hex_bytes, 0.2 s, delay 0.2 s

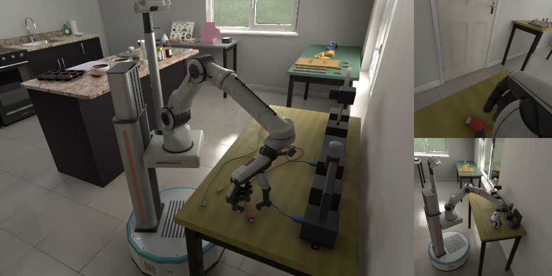R 121 662 666, 5 91 -42, -99 0 -11, 22, tips 24 36 155, 24 97 157, 9 61 105, -14 57 93, -30 56 85. Base. Camera 681, -2 49 87, 100 4 0

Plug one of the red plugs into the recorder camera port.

7E6809849800800800E7E8008008007FD7CF800800800800800800800800800800800800800
